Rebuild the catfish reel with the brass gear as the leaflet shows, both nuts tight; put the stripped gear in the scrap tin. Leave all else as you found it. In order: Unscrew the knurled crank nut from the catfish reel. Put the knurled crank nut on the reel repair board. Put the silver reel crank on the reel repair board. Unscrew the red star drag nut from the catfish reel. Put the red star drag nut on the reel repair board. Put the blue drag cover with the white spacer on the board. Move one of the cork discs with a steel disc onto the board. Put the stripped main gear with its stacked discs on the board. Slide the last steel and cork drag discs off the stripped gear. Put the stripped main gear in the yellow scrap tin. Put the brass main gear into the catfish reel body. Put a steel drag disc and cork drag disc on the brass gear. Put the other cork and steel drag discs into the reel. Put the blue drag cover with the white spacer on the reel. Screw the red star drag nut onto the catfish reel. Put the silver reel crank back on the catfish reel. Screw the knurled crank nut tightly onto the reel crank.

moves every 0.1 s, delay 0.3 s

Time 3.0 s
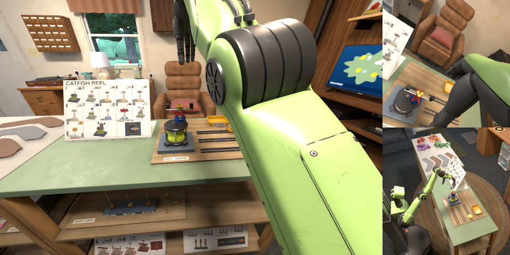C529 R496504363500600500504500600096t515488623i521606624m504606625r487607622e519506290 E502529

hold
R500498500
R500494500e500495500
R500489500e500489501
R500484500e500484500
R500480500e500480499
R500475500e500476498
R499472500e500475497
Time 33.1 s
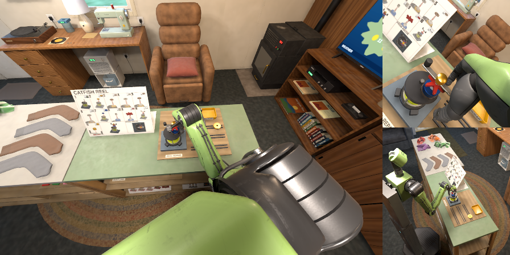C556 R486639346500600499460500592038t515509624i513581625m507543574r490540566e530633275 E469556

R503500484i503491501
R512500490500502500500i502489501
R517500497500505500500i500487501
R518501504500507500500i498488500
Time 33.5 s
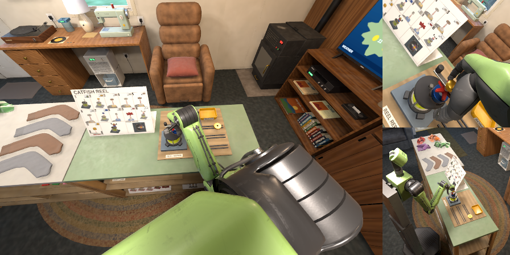C556 R482639342500600500452500588044t515509624i514593625m507543574r490540566e527633272 E469556

R518502511500509500500i495491499
R512502519499507500500i495498499
R500501520i496504500
R488500510500497499500i496506500
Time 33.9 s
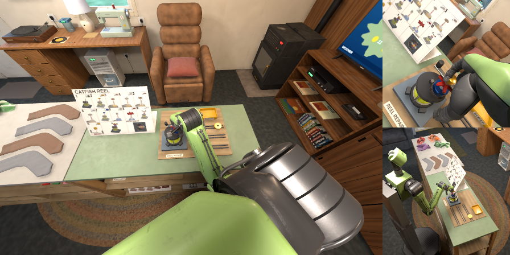C556 R487638341500600500456500590037t515509624i521580626m507543574r490540566e532634271 E469556

R483500497500493499500i497506500
R484499490500492500500i500505501
R487499485500493501500
R494499483500495500500i502492501
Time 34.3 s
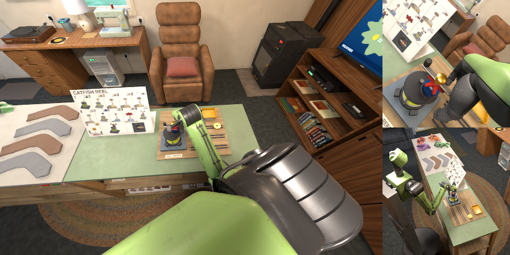C556 R486639346500600500459500591037t515509624i513579625m507543574r490540566e530633275 E469556

R503500484i503488501
R511500489500502500500i502486501
R517500496500506500500i500485500
R519501504500508500500i498486500
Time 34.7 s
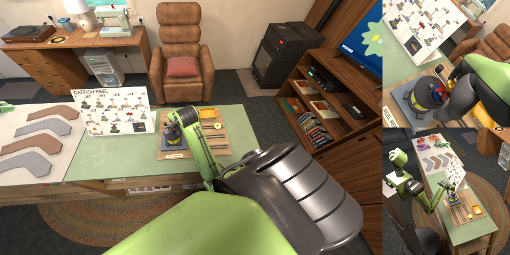C556 R482639342500600500452500587044t515509624i513594625m507543574r490540566e527633272 E469556

R519501511500509500500
R510501517i497501500
R496501518i498505500
R487500508500497499500i499507500
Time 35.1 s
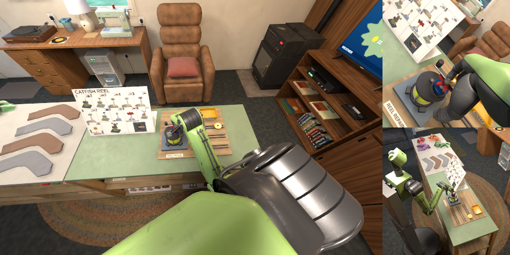C556 R487639341500600500456500590035t515509624i517576625m507543574r490540566e532634271 E469556

R485499498500494500500i501507500
R489499495500495500500i502505500
Ri504499500
Ri504495501
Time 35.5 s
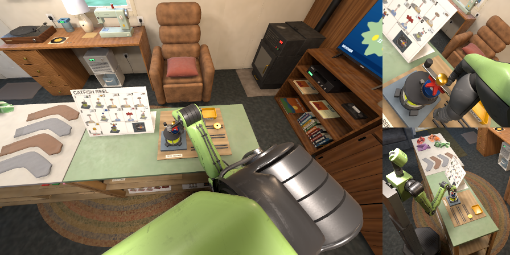C556 R487639346500600500460500591038t515509624i513581625m507543574r490540566e531633275 E469556

Ri503493501
Ri502492501
Ri501491500
Ri501490500
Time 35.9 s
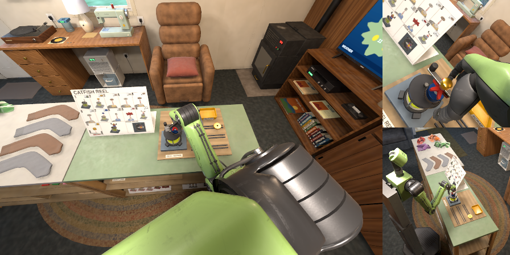C556 R484639345500600500456500590043t515509624i515591625m507543574r490540566e528633275 E469556

Ri501489500
R499499496i501488500
R496499492500497500500i501488500
R494499487500495500500i501487500
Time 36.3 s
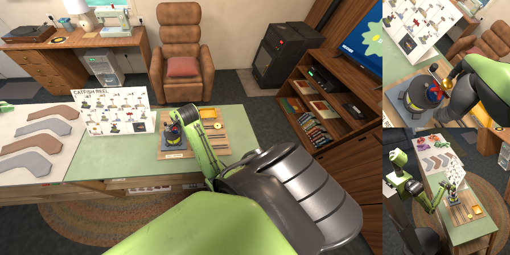C556 R484639345500600500456500590042t515509624i515589625m507543574r490540566e528633275 E469556

R498499483500496500500i501486500
R504499483i500485500
R512500489500502500500i499486500
R517500497500505500500
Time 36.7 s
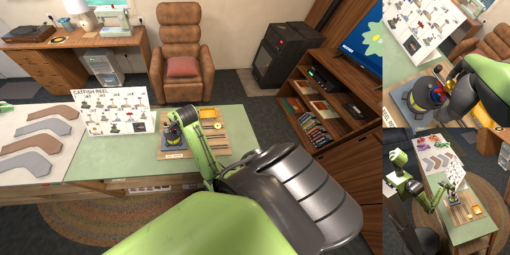C556 R482639343500600500452500588042t515509624i516588625m507543574r490540566e527633273 E469556

R516501505500507500500i499505500
R511501511500508500500i499509500
R502500514500505500500i499509500
R494499515i500508500
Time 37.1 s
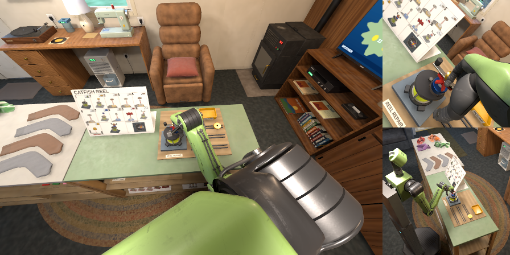C556 R487639340500600500456500590034t515509624i516574625m507543574r490540566e530634270 E469556

R488500509500497500500i500508500
R484500500500493500500i501507500
R484500491500492500500
R488499486500493500500
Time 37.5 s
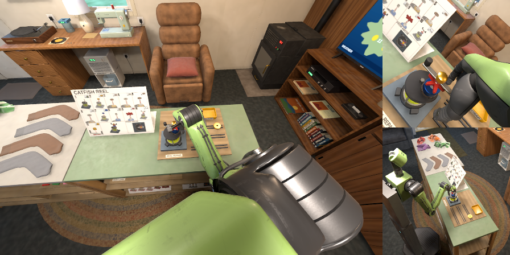C556 R487639346500600500461500592039t515509624i514583625m507543574r490540566e532633275 E469556

R495499484500495500500i503494501
R503500485i501492501
R511501491500502500500i500492500
R515501498500505500500i499493500
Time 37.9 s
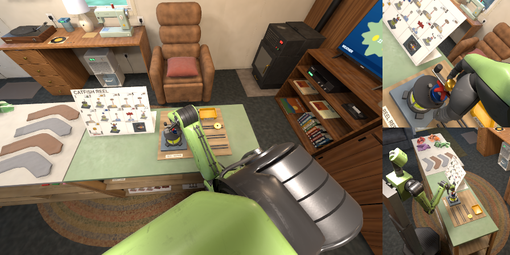C556 R482639343500600500452500588043t515509624i516592625m507543574r490540566e527633273 E469556

R516501506500507500500
R514501512500508500500i498502500
R505501517i497505500
R495500517i498506500
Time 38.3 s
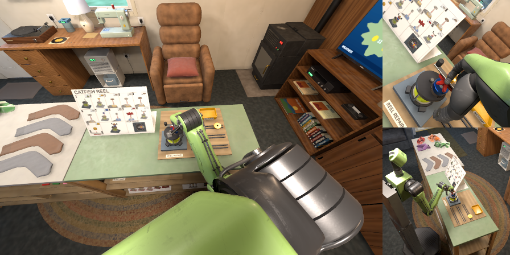C556 R486639340500600500456500590037t515509624i517579625m507543574r490540566e530634270 E469556

R487500508499497500500i498506500
R484500500500494500500t500504500i500495500
R487499502t500512500i501500500
R491498508500498500500t500512500i502500500
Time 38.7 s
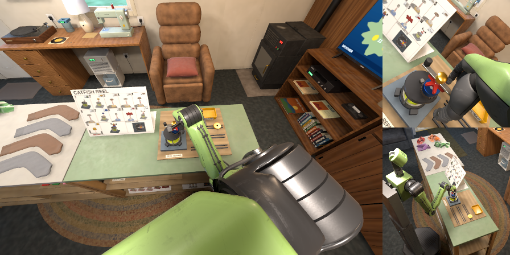C556 R487639346500600500460500592039t515509624i514584625m507543574r490540566e532633275 E469556

R492498512t500511500
R493499513t500499500i501495500m500500499
R495499508t500502499i501489500m500500497r500501498
Rt500502500i500493500m499500500r500501500
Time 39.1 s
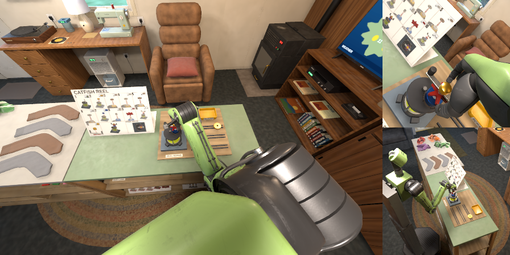C556 R482638349500600500456500590030t515520625i514586625m507543574r490540566e527632277 E469556

Rt500503500i500489500m500500501r500500501
Rt500502500i500495500m500500502
Rt500501500i500495500
Rt500499500i500499500
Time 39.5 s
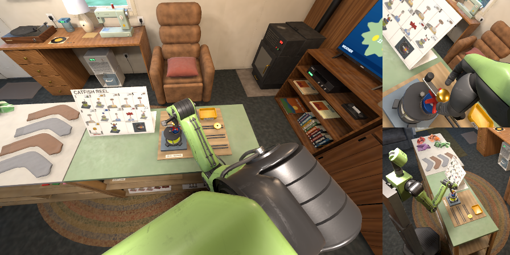C556 R480638351500600500456500590023t515523624i515578625m506543573r490541565e525631280 E469556

Rt500504499i500495499m500500499r500500499
R500500500t500504500i500495500m500501500
R500501500
R500502501t500502501i500497501m500500501
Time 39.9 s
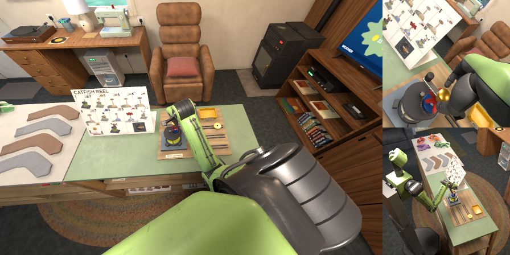C556 R480638351500600500456500590019t515523624i515572625m506543574r490540566e525631280 E469556

Rt500498500i500496500r500500501
Ri500495500
Ri500494500
Ri500495500
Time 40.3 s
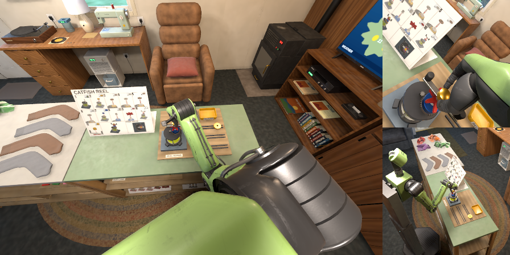C556 R480639352500600500456500590014t515527625i515567626m506544574r490540566e525631280 E469556

Rt500501500i500498499
Rt500506499i501494498m500500499r500500499
Rt501510498i502491497m500500497r500500497
Rt501512497i502488496
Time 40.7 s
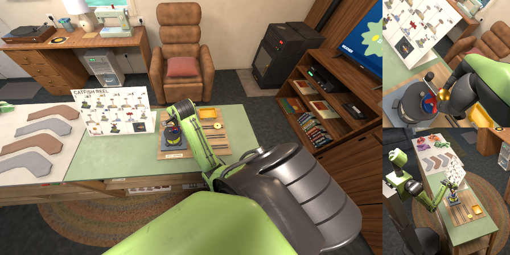C556 R480639352500600500456500590014t515525624i515563626m506543575r490540566e525631280 E469556

Rm500500497r500500497
Rm500500497r500500497
Rt501510498i501489497m500500497r500500497
Rm500500497r500500497
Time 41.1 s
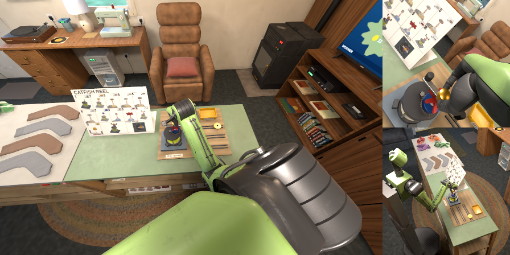C556 R480639352500600500456500590011t515527624i516562625m507544572r490540564e525631280 E469556

R500499499m500500497r500500497
R500498499
R500498500m500500497r500501497
R500497500
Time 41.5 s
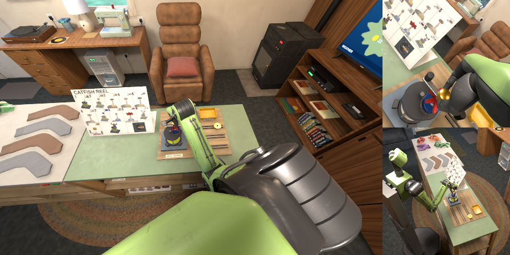C556 R480639352500600500456500590011t515527624i515562625m507544568r490540560e525631280 E469556

R500494500m500500497
R500487500m500501498r500501499
R500486500
R500492500
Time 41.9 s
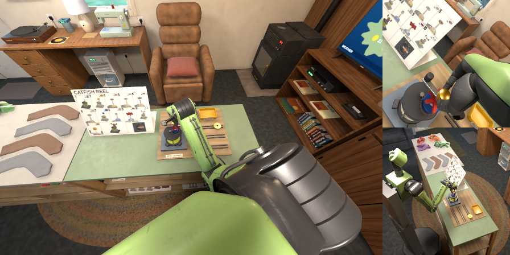C556 R480637352500600500456500590011t515527624i515562625m507544565r490541557e525631280 E469556

hold
hold
R512498494500504500500
R525497487499508500500
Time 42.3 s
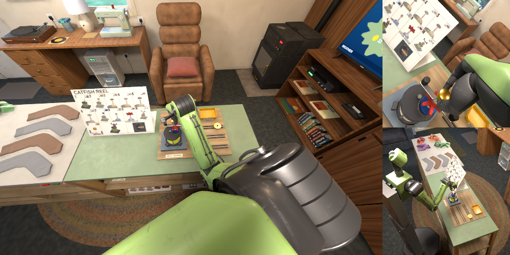C556 R480633352500600500456500590011t515527624i515562625m507545563r490542556e524630283 E469556

R535501481500511500500
R540509478500512500500
R539522479500511500500
R533535483500509500500
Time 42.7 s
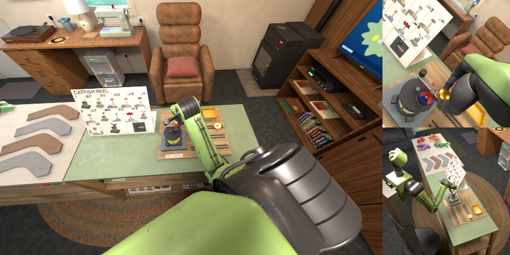C556 R488633348500600500463500593011t515527624i515562625m507545563r490542556e528631281 E469556

R524546488
R516551491
R510554494499498499500
R506554497500496499500
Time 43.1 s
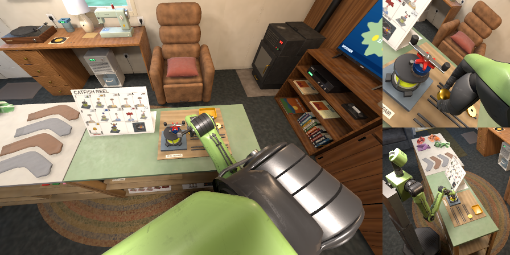C556 R503644339500600500478500597011t515527624i515562625m507545563r490542556e548633269 E469556

R503550498500496500500
R502544498500497500500
R501534499501497500500
R500524500
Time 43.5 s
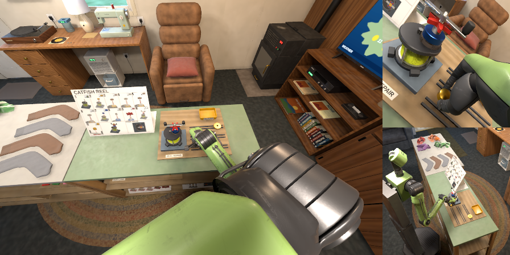C556 R507668337501600499474501597011t515527624i515562625m507545563r490542556e557632257 E469556

R499512500
R499503500500500500500
hold
hold
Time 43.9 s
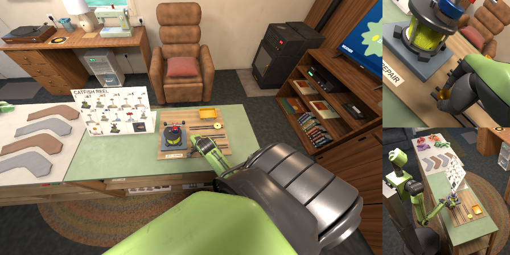C556 R507682336500600499471501596011t515527624i515562625m507545563r490542556e557632253 E469556

hold
R500500500t500508498i501492497m500500499r500501500
R500501501t500503499i500497499m500500499
Rt500499500i500501500m500500501r500499500
R500500500t500498500i500502500m500500501r500499500
Rt500497500i500503500
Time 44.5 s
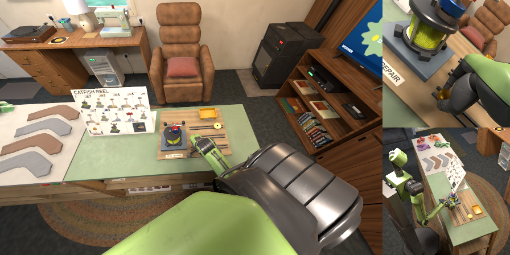C556 R507682336500600499471501596011t515527624i515562625m507545563r490543556e557632253 E469556

R500498499t500496500i500504500
R500489500500501500500t500496500i499507500m500500503r500499504
R500478500500502500500t500504500i500501500m499499511r500498510
R499467500500502500500i501494499m499499509r500499509
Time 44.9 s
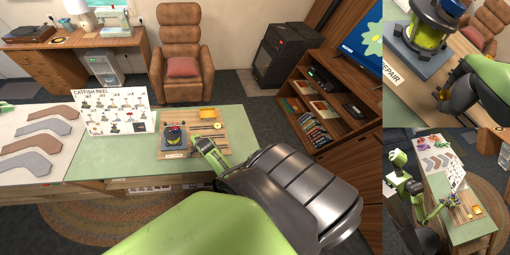C556 R507682337500600499471501596016t515524624i515565625m507545564r490542556e557632253 E469556

R499458501500503500500t500504500i500497500m500500507
R497451502500504500500t500502500i500498500m500500502
R495447503500504500500t500507499i500495499m500500499r500500499
R491446505t500501500i500499500m499500500r500500501
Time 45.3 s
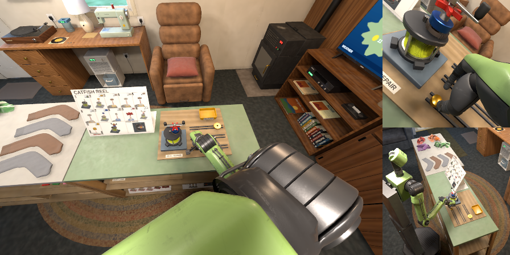C556 R507671337500600500473500596013t515526624i516565625m506543573r490540565e558632254 E469556

R486447507i499502500m500500501
R478452511499497500500i499504501m500500501r500500501
R470459516499493500500
R463472520500489500500i500501500
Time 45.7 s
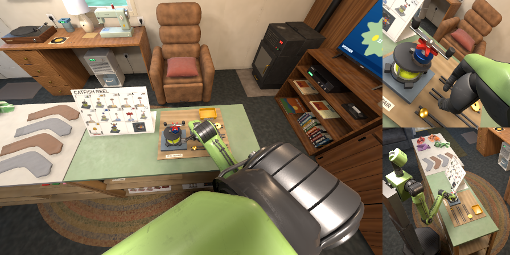C556 R504647338500600500478500598009t515530624i516563625m506543573r490540566e554633263 E469556

R459485522500487500500
R463496519500489500500
R471501514500491500500
R484502507
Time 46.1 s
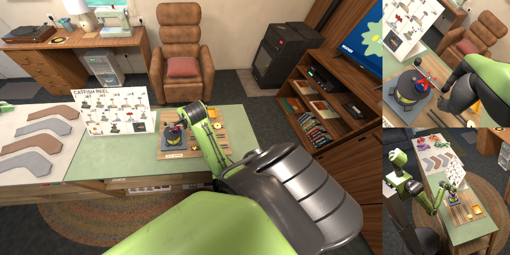C556 R491632346500600500466500594012t515528624i515566625m506544574r490540566e536632278 E469556

R495500502
hold
hold
R500507500499504502500
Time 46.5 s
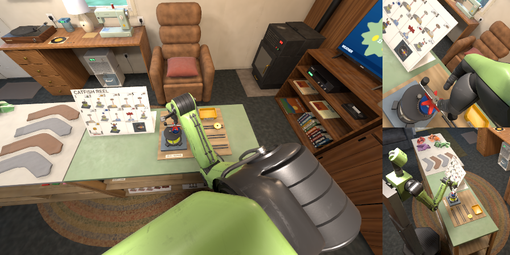C556 R481632351500600499456501590012t515528624i515566625m506544574r490540566e523630284 E469556

R500513500498508505500
R501516500498510506500
R502516500498510506500
R502516500498509506500
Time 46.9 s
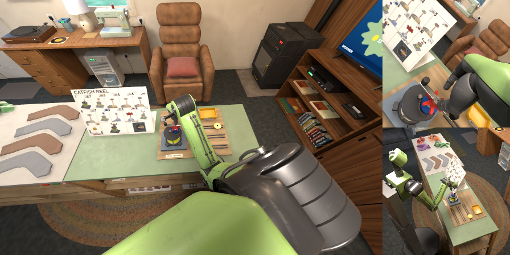C556 R481634351498600498460501592012t515528624i515566625m506544574r490540566e524630283 E469556

R501513500499507505500t500504500i500497500
R501508500499504503500i500496500
Rt500504500i500496500
Rt500504500i500496500
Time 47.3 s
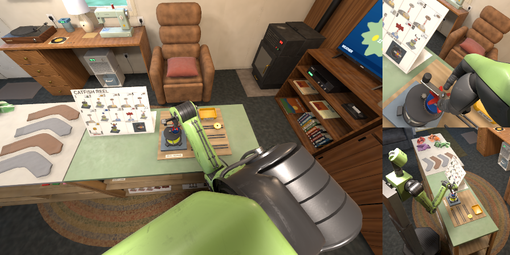C556 R481641351488599496473500596012t515528624i515566625m506544574r490540566e528632278 E469556

R500500500i500496500
R500500500500500500500t501500500i500499500
Rt501504498i501495498m500500499r500500499
Rt501509497i502491497m500500497r500500497
Rt501511497i502490497
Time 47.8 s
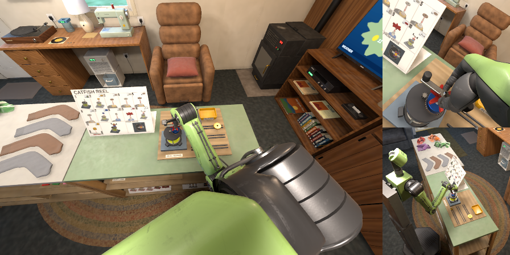C556 R481642351487599496476500597006t515532624i515562626m506543574r490540566e529632277 E469556

Rt500510497m500500497r500500497
Rt500510497i501490497m500500497r500500497
Rm500500497
R499498500m500500497r500500497
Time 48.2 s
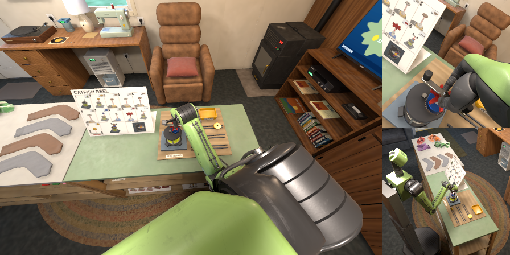C556 R481642351487599496476500597004t516533624i516560625m506544572r490540564e529632277 E469556

R499497500
R500494500m500500497r500501497
R500490500
R500487500
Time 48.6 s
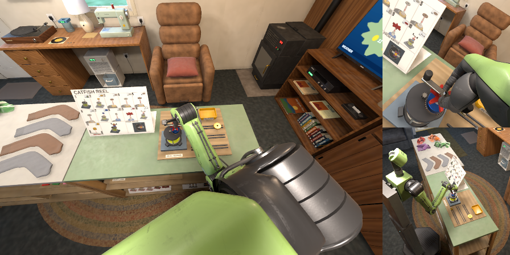C556 R481642351487599496476500597004t515533624i516560625m506544568r490540561e529632277 E469556

R500487500m500500497r500501498
R500492500
hold
hold
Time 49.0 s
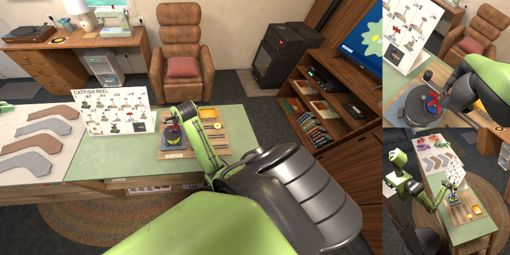C556 R481638351487599496476500597004t515533624i516560625m506544566r490541558e528632279 E469556

R511499500500505500500
R524498499500510500500
R534498498500513500500
R539498498500516500500
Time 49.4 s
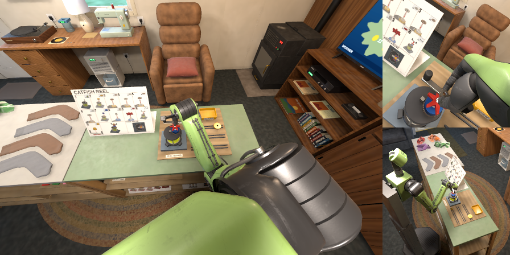C556 R481636351487599496476500597004t515533624i516560625m507544563r490542556e527631280 E469556

R540499499500517500500
R538500499500517500500
R537501499500517500500
R536502499499517499500
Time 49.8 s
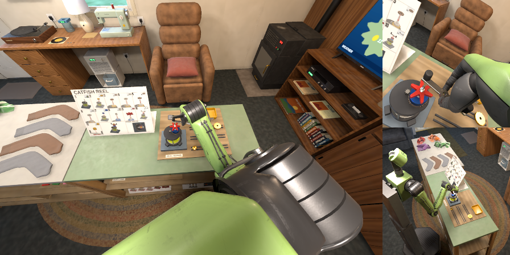C556 R494635351486599499495500600004t515533624i516560625m507544563r490542556e540632280 E469556

R536504499499517499500
R534505499500517500500
R533507498500517500500
R533509498500518500500
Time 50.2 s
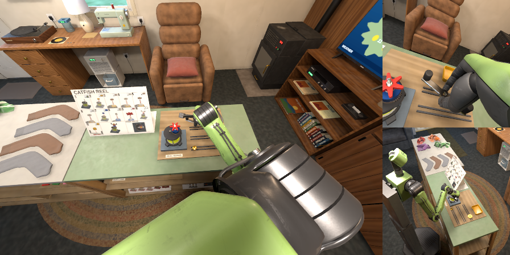C556 R510636350486599503521500598004t515533624i516560625m507544563r490542556e556629281 E469556

R533513499500518500500
R533517499500517499500
R533525499500515499500
R532533499500511499500
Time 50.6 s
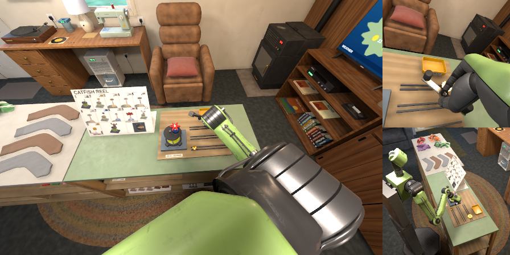C556 R525639349487599506546500589004t515533624i516560625m507544563r490542556e571624279 E469556

R527540499500503500500
R521544499500495500500
R515543499500488500500
R508540499500484500500
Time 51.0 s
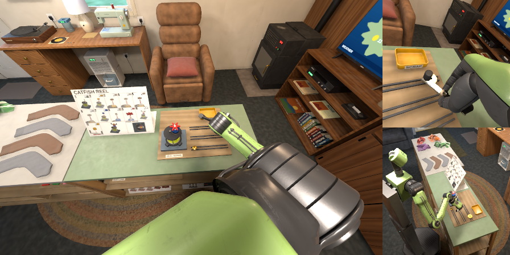C556 R539650348489599509565500576004t515533624i516560625m507544563r490542556e582618275 E469556

R504538500500483500500
R502535500500484500500
R500528500501488500500
R499520500501492501500
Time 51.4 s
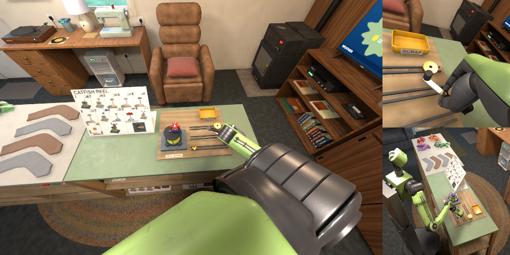C556 R546669348488599507553500585004t515533624i516560625m507544563r490542556e589615268 E469556

R499511500500496500500
R500503500
hold
hold
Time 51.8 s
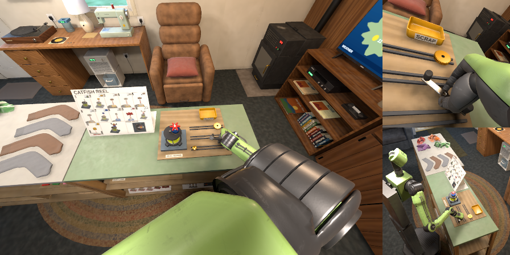C556 R547682348487599505536500593004t515533624i516560625m507544563r490542556e587616264 E469556

hold
hold
R500500500t501505499i501495499m500501500
R499501500t499500500i500499500m500499500
Rt500498500i500501500m500499500
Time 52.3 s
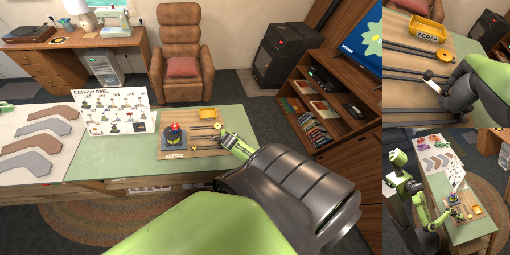C556 R547683348487599504535500594004t515533624i516560625m507544563r490542556e587617264 E469556

Rt500497500i500503500m500499500
Rt500497500m500501500
R500498500
R500489500500503500500i499502500m500500502r500499504
